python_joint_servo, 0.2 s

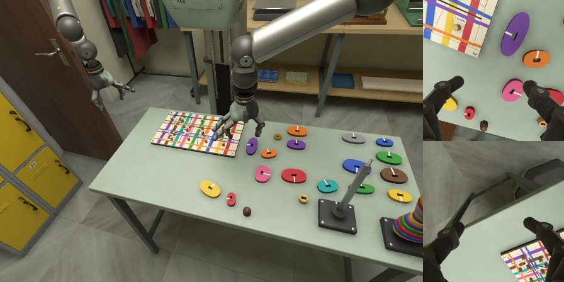R joints 102 67 -125 124 -67 -9 -19, 385 -337 928, -1 0 -100, -96 29 1, 78, tips 0 -48 145, 23 102 129, 0 47 147, -23 102 129. L joints 93 56 -120 128 -67 -15 93, 370 261 908, 0 -1 -100, -43 91 -1, 78, tips 0 49 145, 23 -102 129, 0 -47 147, -23 -102 129. Torso joints 819. Base. Camera 926 450 1478, -61 -35 -71, -42 90 -10
right.servo_j([1.782, 1.166, -2.183, 2.166, -1.178, -0.157, -0.336])
right.gripper.move(0.078)
right.move_thumb(0.000, -0.048, 0.145)
right.move_index(0.023, 0.102, 0.129)
right.move_middle(0.000, 0.047, 0.147)
right.move_ring(-0.023, 0.102, 0.129)
left.servo_j([1.630, 0.980, -2.092, 2.234, -1.161, -0.258, 1.629])
left.gripper.move(0.078)
left.move_thumb(0.000, 0.049, 0.145)
left.move_index(0.023, -0.102, 0.129)
left.move_middle(0.000, -0.047, 0.147)
left.move_ring(-0.023, -0.102, 0.129)
torso.move(0.819)
base.move(0.000, 0.000, 0.000)

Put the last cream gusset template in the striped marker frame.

right.servo_j([1.780, 1.167, -2.185, 2.163, -1.175, -0.159, -0.340])
right.gripper.move(0.079)
right.move_thumb(0.000, -0.049, 0.145)
right.move_index(0.023, 0.102, 0.130)
left.servo_j([1.681, 1.118, -2.103, 2.198, -1.182, -0.211, 1.466])
left.gripper.move(0.079)
left.move_ring(-0.023, -0.102, 0.130)
torso.move(0.821)
